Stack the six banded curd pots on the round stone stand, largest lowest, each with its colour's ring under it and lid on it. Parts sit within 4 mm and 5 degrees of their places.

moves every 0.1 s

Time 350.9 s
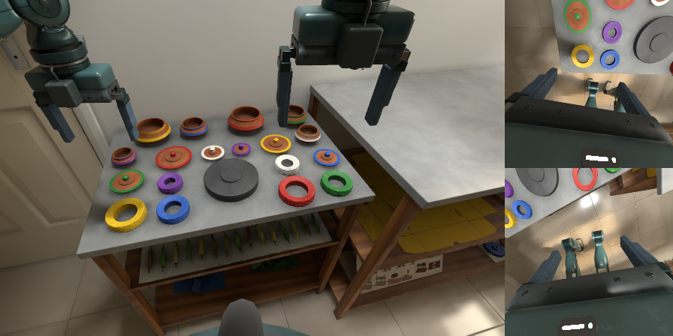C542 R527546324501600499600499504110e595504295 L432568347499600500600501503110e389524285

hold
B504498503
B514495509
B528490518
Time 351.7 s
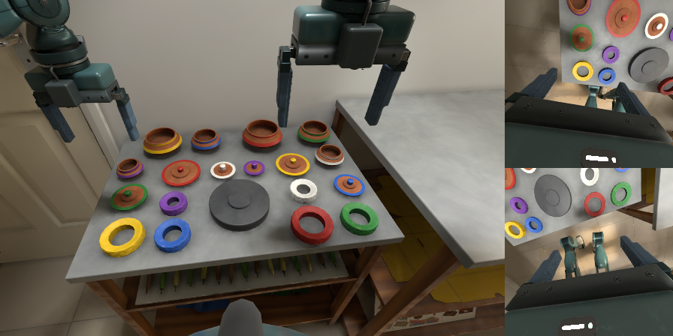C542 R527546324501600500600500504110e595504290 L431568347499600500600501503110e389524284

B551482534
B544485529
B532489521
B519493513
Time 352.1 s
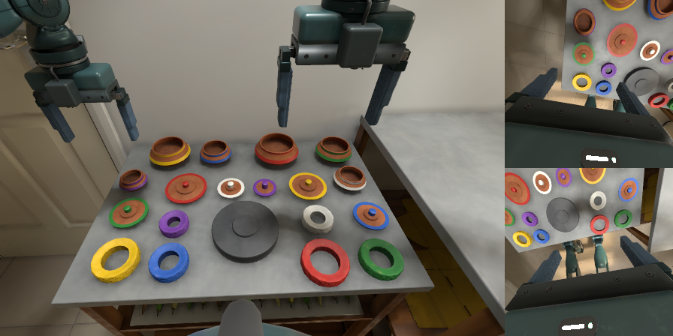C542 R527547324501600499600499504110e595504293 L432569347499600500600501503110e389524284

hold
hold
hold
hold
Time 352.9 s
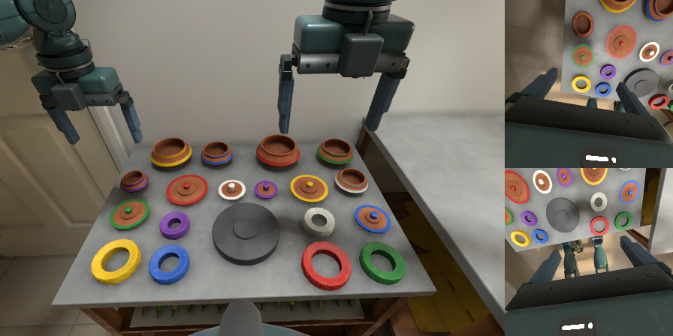C542 R528550323501600500600499507110e596505295 L433572349500600501600500500105e390524286

R508540492500491500500 L520531513504508499460
R509548490501489500500e517521500 L523537516505510499460
R510552490501489500500e516522499 L525541517506511499460
R509553491501488501500e514524500 L526541517506511499460
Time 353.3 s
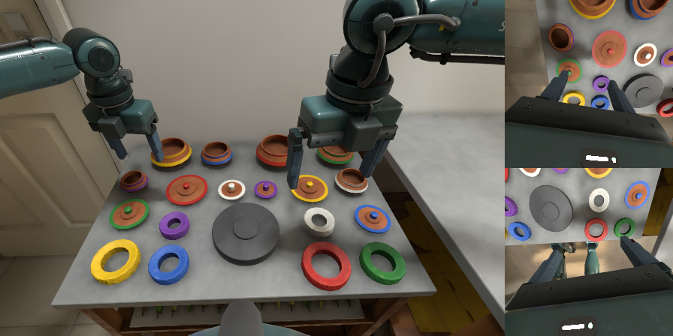C542 R532571318500600501597500523110e603514295 L444588355502600509599499485069e393531291

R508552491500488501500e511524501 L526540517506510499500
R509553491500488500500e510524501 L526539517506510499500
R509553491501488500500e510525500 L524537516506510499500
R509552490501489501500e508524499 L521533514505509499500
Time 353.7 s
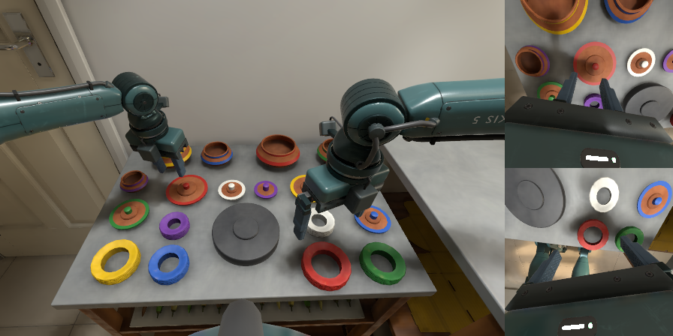C542 R535595314499600501591500541110e607525295 L455605363505598517595500470043e401539297

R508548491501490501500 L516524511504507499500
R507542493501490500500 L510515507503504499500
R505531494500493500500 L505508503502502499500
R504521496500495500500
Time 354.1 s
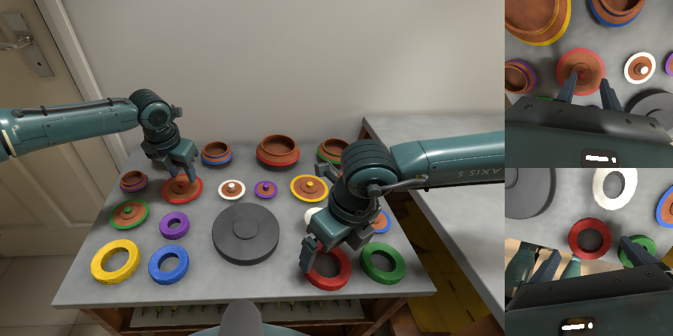C542 R538612311498600502585501552110e609534295 L459611365507598520593500464043e404543300

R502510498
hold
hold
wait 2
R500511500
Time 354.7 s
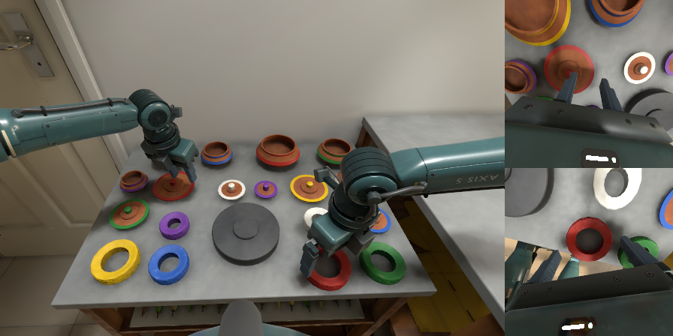C542 R538613311498600502584500554110e610535295 L459611365507598520593500465043e404543300

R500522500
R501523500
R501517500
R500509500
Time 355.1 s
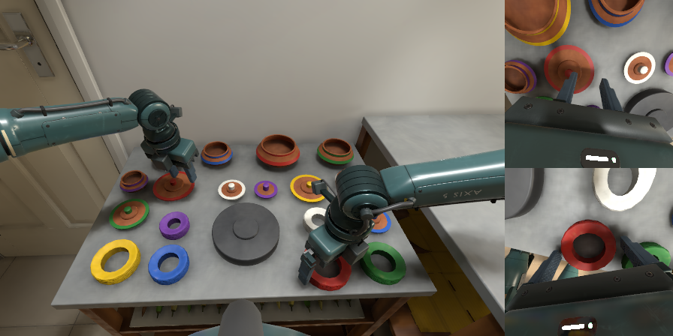C542 R539622311499600502584500554110e609540296 L459611365507598520594500465043e404543300

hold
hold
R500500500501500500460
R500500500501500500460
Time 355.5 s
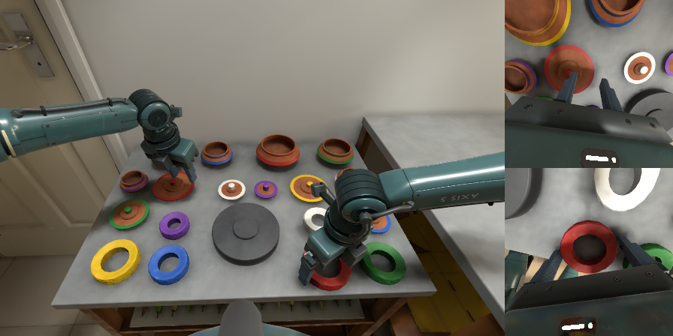C542 R538623311498600503584500554101e609540297 L459611365507598520594500465043e404543300

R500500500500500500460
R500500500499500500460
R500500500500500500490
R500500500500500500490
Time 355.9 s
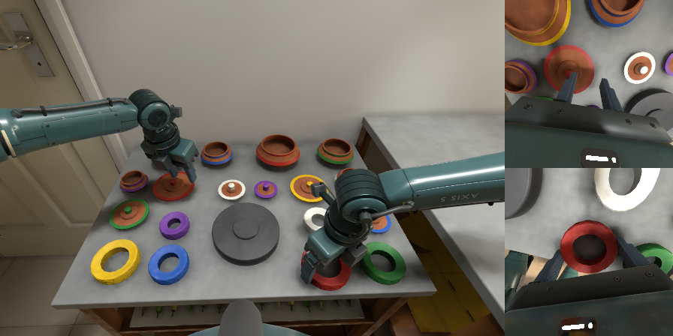C542 R538623311498600502584500554095e609540297 L459611365507598520594500465043e404543300

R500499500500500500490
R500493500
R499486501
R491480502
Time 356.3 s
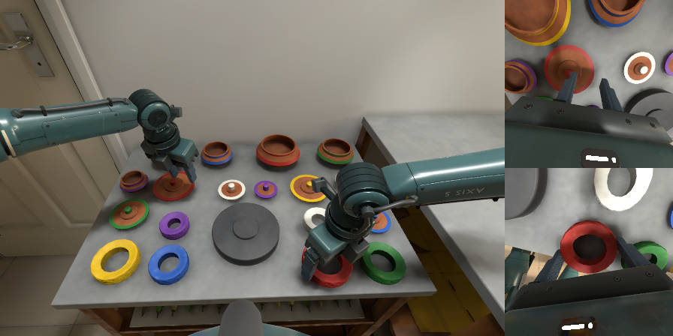C542 R538618311498600502584500554095e609539296 L459611365507598520594500465043e404543300

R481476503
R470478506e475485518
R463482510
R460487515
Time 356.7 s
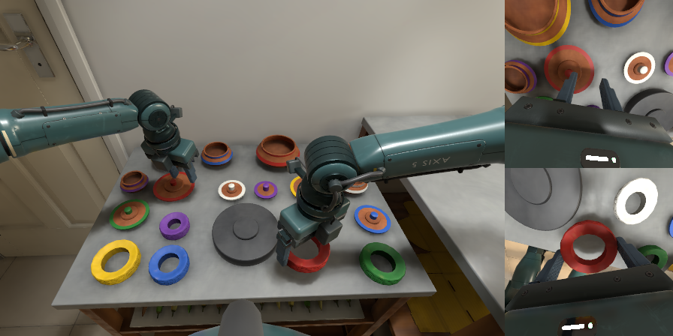C542 R524610314499600502584500554095e599534303 L459611365507598520594500465043e404543300

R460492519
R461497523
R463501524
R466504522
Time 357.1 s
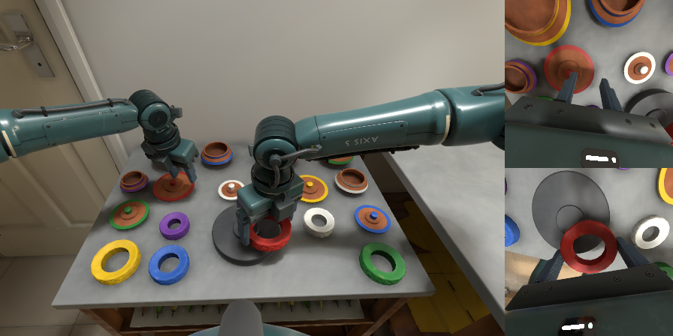C542 R507609324499600502584500554095e582534311 L459611365507598520594500465043e404543300

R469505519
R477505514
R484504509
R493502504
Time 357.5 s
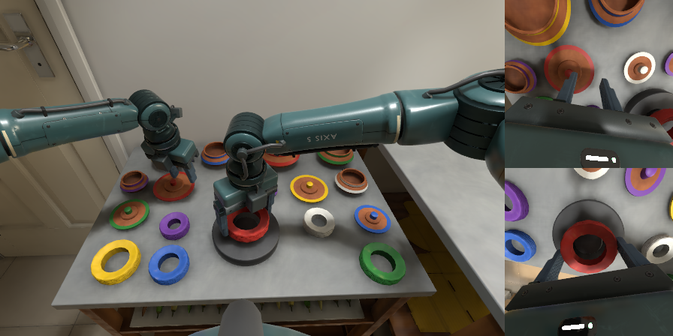C542 R498611330499600502584500554095e571537314 L459611365507598520594500465043e404543300

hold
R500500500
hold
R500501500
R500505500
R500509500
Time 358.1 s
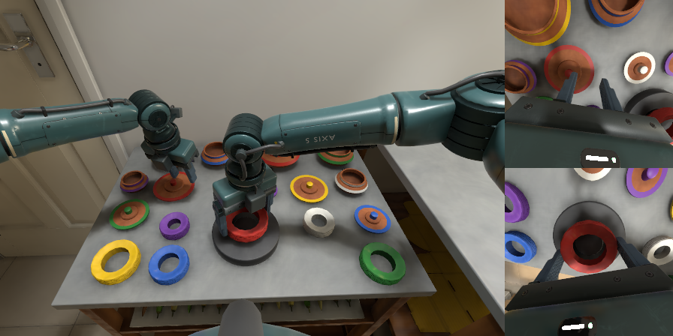C542 R498612330499600502584500554095e570538314 L459611365507598520593500465043e404543300

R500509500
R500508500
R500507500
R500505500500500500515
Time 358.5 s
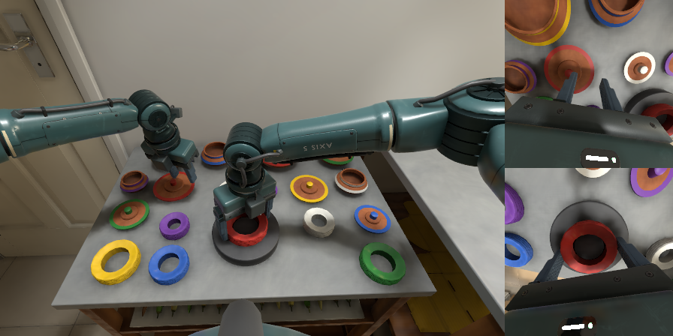C542 R498616330499600502584500554095e570540314 L459611365507598520594500465043e404543300

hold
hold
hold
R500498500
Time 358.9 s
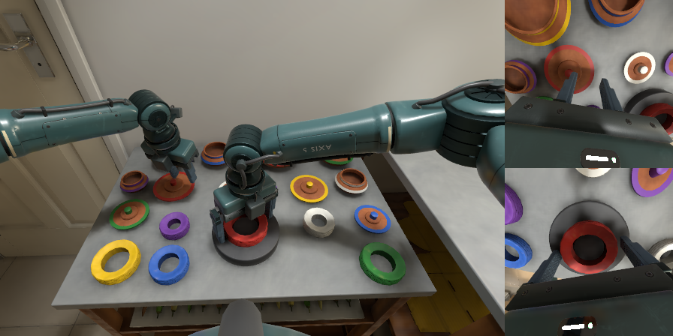C542 R498616330499600502584500554110e570540314 L459611365507598520594500465043e404543300

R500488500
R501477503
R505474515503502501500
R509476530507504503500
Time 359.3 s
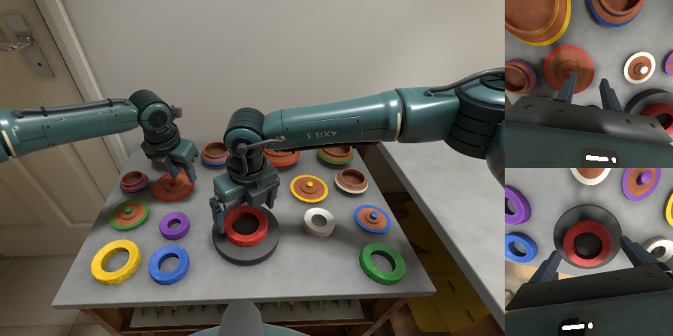C542 R499608333498600504585499553110e571536314 L459611365507598520594500465043e404543300

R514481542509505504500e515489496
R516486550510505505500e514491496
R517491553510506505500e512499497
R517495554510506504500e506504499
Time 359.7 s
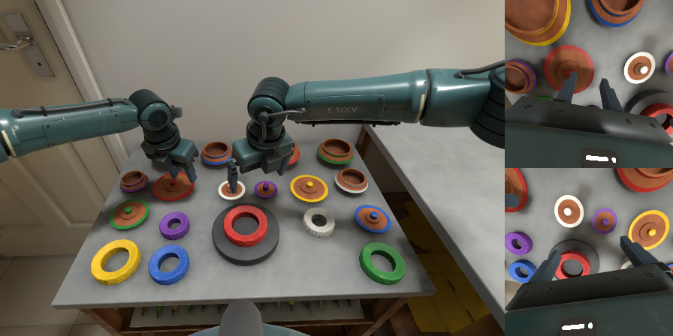C542 R505601353492598519589499545110e577533312 L459611365507598520593500465043e404543300

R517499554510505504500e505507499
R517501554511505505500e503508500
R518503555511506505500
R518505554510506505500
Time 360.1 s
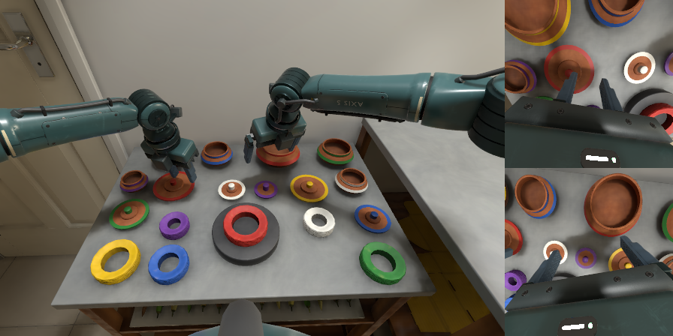C542 R513602378488593535593499537110e578536312 L459611365507598520594500465043e404543300

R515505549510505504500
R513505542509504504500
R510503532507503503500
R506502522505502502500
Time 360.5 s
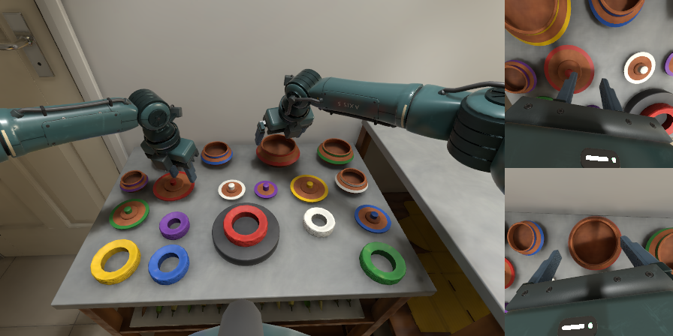C542 R519604396485587547595500531110e574542313 L459611365507598520594500465043e404543299

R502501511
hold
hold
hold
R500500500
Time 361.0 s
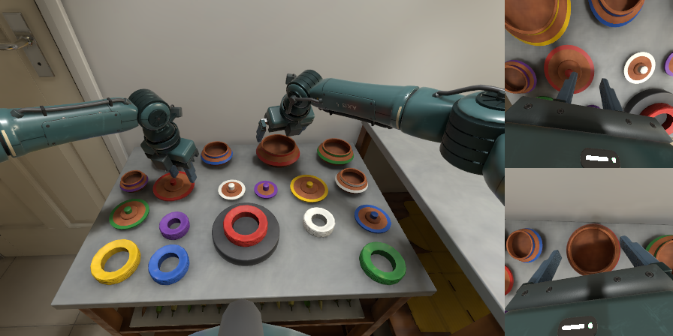C542 R520604399485586549595500530110e573543313 L459611365507598520594500465043e404543300

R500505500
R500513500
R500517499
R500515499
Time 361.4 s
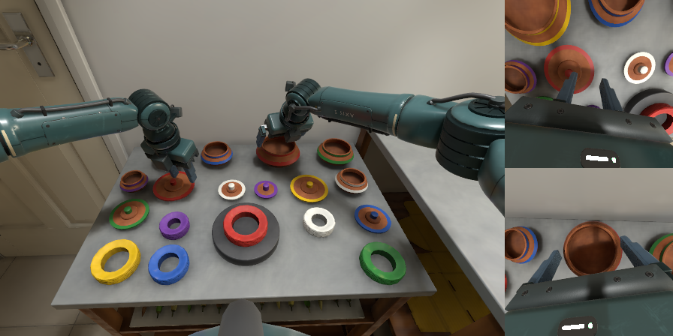C542 R520609399484586549595500530110e573545313 L459611365507598520594500465043e404543300

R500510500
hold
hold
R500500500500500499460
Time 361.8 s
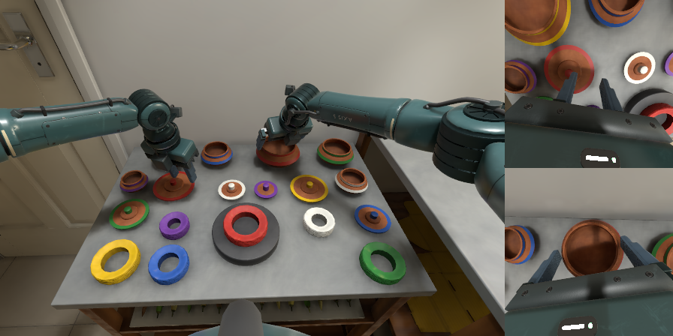C542 R520611399485586549595500530110e572546313 L459611365507598520593500465043e404543300

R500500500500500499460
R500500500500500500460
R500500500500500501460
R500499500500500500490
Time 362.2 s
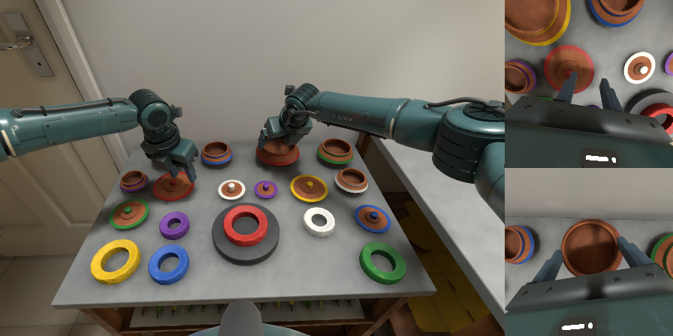C542 R520611399485586549595500530100e572546313 L459611365507598520594500465043e404543300

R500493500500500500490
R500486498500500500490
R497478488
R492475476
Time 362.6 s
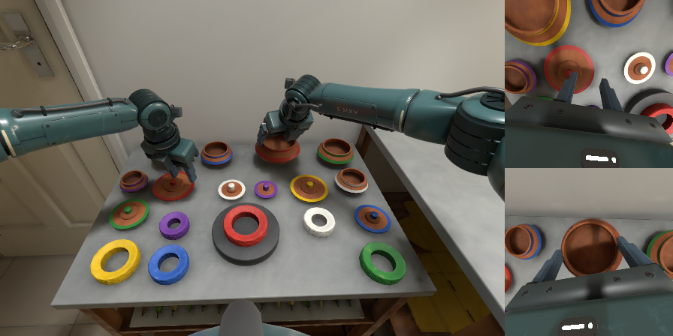C542 R519604395485586549595499530100e575543313 L459611365507598520593500465043e404543299

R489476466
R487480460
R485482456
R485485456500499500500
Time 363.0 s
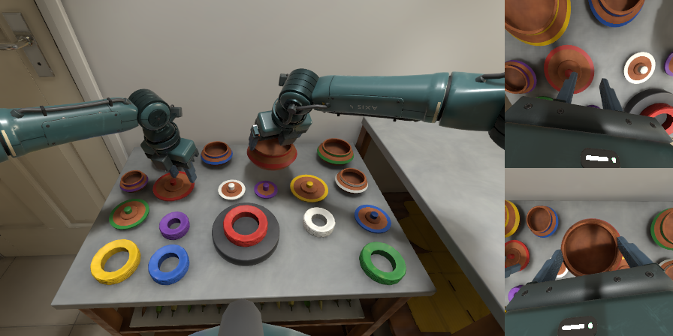C542 R513596377485586549595499531100e583535311 L459611365507598520593500465043e404543299

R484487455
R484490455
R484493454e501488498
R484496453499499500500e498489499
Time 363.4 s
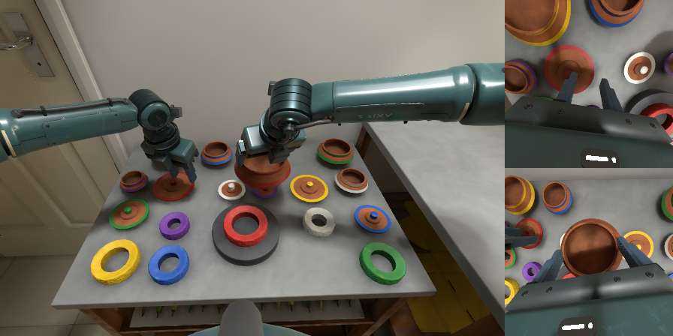C542 R506592357485586549595499531100e585529309 L459611365507598520594500465043e404543299

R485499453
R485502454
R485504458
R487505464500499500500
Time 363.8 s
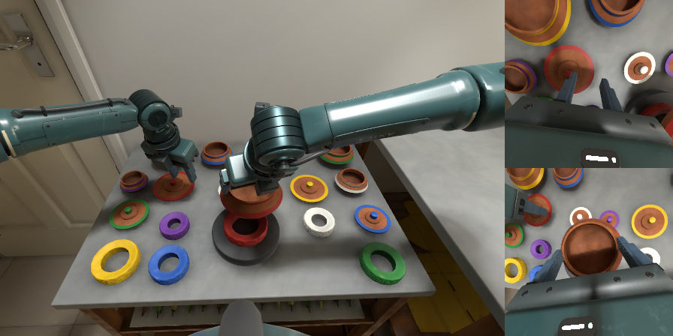C542 R500593338484586548595499532100e582527310 L459611365507598520594500465043e404543300

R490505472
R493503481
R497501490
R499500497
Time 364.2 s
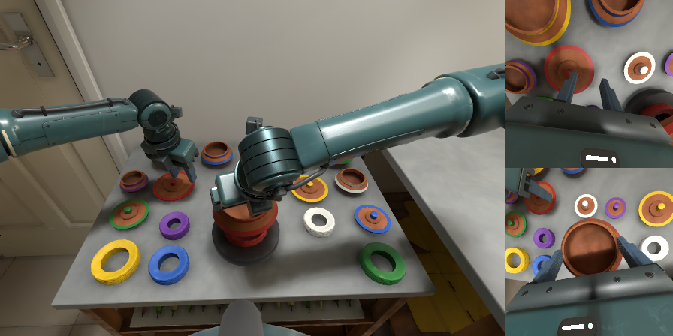C542 R497594331484586548595499532100e579528311 L459611365507598520593500465043e404543300

hold
hold
L482502507
R500500500 L466504513500500501500
R500504499 L474508509
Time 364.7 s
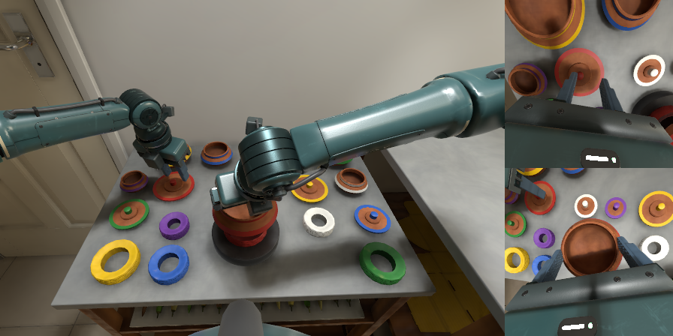C542 R497594331484586548595499533100e579528311 L451612368507598520594501465043e402544298

R500508498 L492510503e499502499
R500509498 L499511500e502503502
R500508499 L500511500e501504500
R500505500 L500509500e501503500
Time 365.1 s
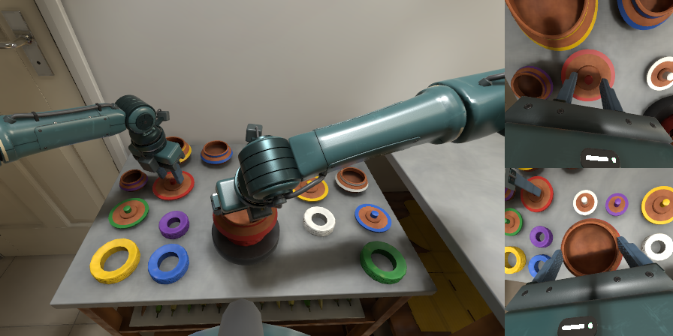C542 R497598330484586548595499532100e579530311 L449616369507598520593501465043e402545298

R500503500 L501506500
R500503500
L500501500
R500501500500500500510 L500500500500500500460
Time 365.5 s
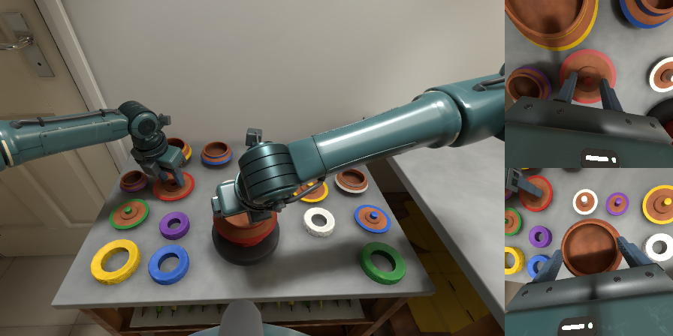C542 R497599331484586548595499532100e578531312 L449619369507598520593501464043e402546298

L500500500500500500460
L500500500500500500462
hold
hold
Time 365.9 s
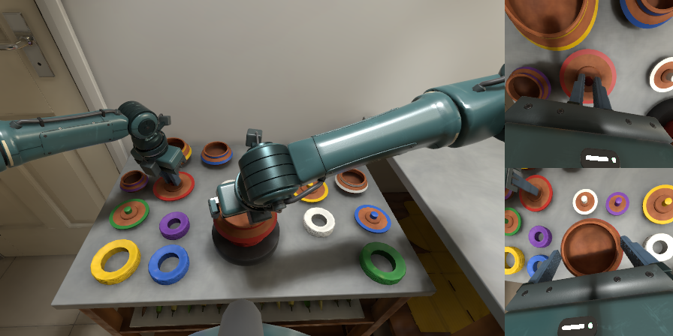C542 R497599331484586548595499532110e578531312 L449619369507598520593501464016e402546298

hold
R500499500 L500496500
R500492500 L500479500
R503485501 L502460500
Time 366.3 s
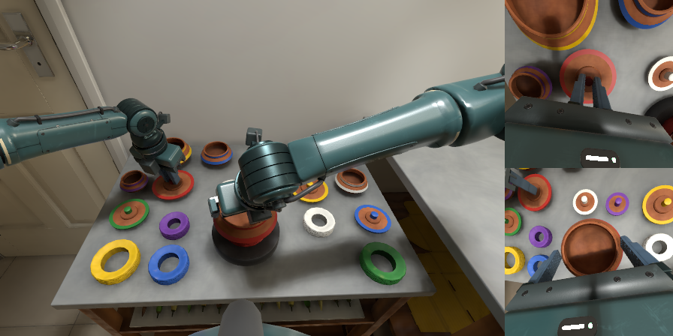C542 R497598330484586548595499532110e579530311 L449615369507598520593501464015e402545298

R515482505498499499500 L509456493
R529483511495499498460 L518464486
R541489515494498498460 L527470480e501483500
R548494518494498498460 L533471475e505480502
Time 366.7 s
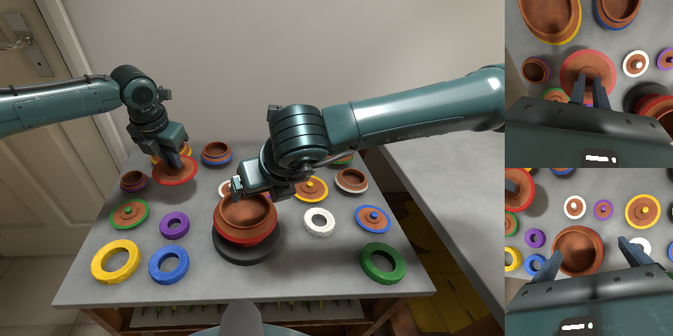C542 R509591335485589543594499534098e591526306 L457599363507598520594501465015e401537297

R550500519493498497460 L536474473
R550505520493498497460 L537477472
R547511522493498497462e528506482 L539481471
R543517525493497497500e518507488 L540486470
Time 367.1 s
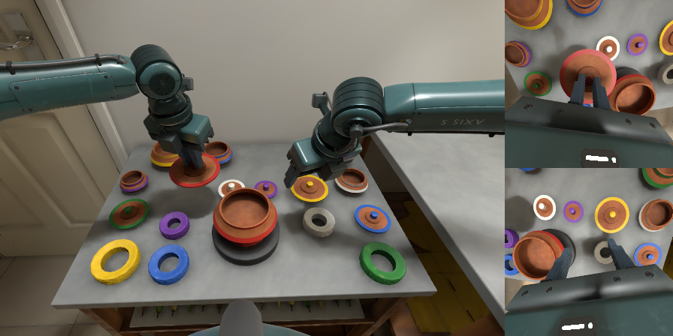C542 R531593344487594532593499537062e606528297 L473588351506598520594501465015e405530299

R533524530494497497500 L541493469
R522531533494498497500 L540498469
R508531533494498497500 L537502472
R499528531495498498500 L533505476
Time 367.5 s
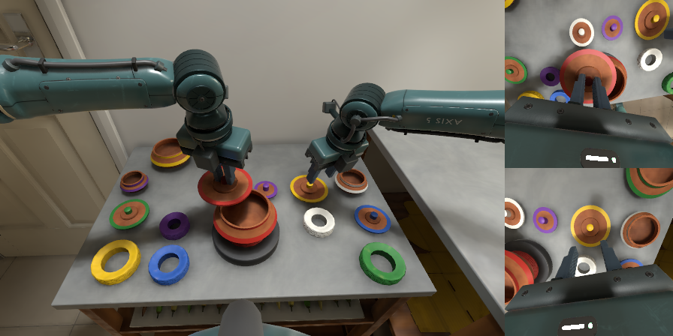C542 R541606358490597522591500541042e604534300 L491587337506598520594501465015e415528304

R495520523497499498500 L525506482e517497506
R494513516498499499500 L517504487e512498504
R496506508 L508501493e506500502
hold
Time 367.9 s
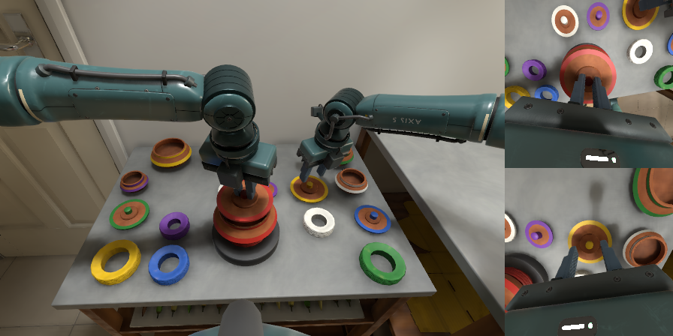C542 R539612365491598518591500543042e596538305 L499589331507598520593501465015e421528306

hold
hold
hold
hold
L499505500
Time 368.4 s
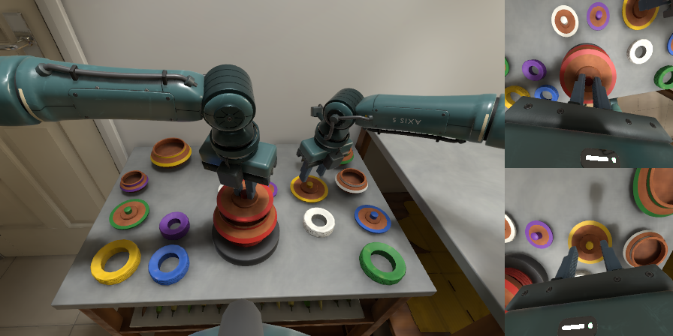C542 R539612365491598518591500542042e597538305 L499589331507598520594501465015e421528306

L499510500
L500510500
L500508500
L500507500
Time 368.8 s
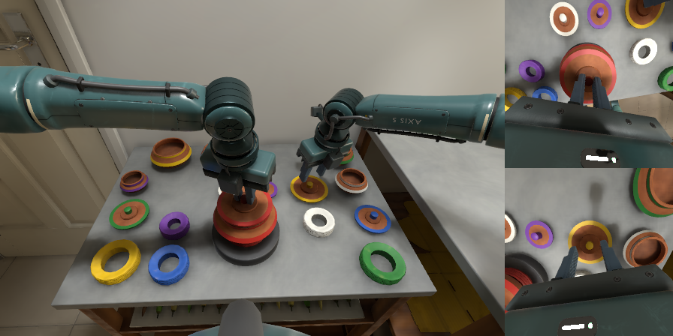C542 R539612365491598518591500542042e597538305 L499593331507598520593501465015e421530306

L500505500500500500519
L500503500
L500501500
hold
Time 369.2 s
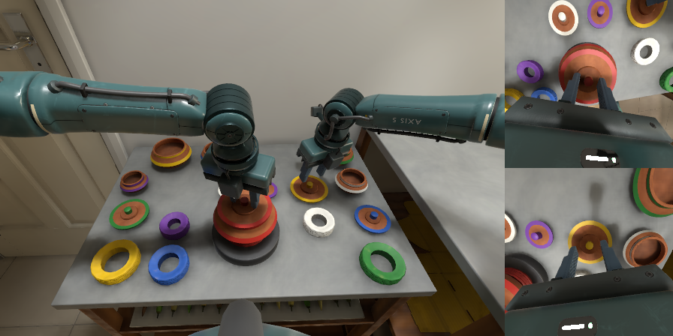C542 R539612365491598518591500542042e597538305 L499594331507598520594501465034e421531307

L500498500
L500491500
L498483499500500500540
L487481496500502500540
